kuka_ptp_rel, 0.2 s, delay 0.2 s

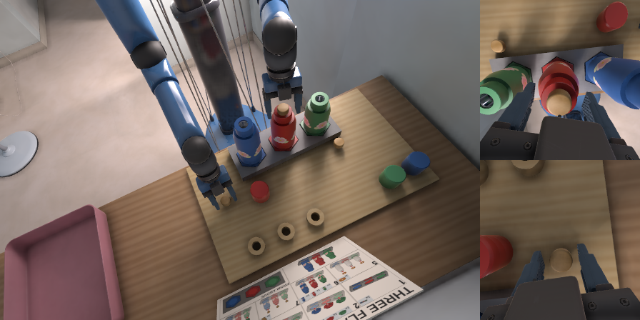R joints -2 4 76 0 -57 1, 537 -202 49, 39 1 -92, 2 -100 0, 52. L joints -24 0 114 -1 -104 6, 427 68 216, 16 -5 -99, -29 -96 0, 72. Torso joints 841. Base. Camera 824 -145 829, -45 5 -89, 40 90 -15

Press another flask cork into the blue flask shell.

L: PTP_REL {A1 -0.27, A2 -0.07, A3 -0.74, A4 -0.37, A5 0.67, A6 2.28}
